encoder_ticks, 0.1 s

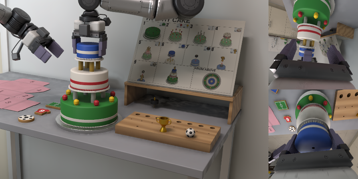R joints -18 15 -77 114 -14 -96 -68, 10 19 257, 0 0 -100, -60 -80 0, 86. L joints -4 49 -64 109 77 -46 -92, 95 138 231, -38 -67 -64, 87 -49 0, 94. Torso joints 704. Base. Camera -1219 235 465, 92 -29 -26, -29 -96 4
1848,2215,1173,3349,1887,957,1277,86,2001,2609,1318,3294,2924,1520,1003,94,704,0,0,2048

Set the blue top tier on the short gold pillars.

1848,2214,1173,3342,1888,963,1278,81,2001,2609,1318,3294,2925,1520,1003,94,704,0,0,2048
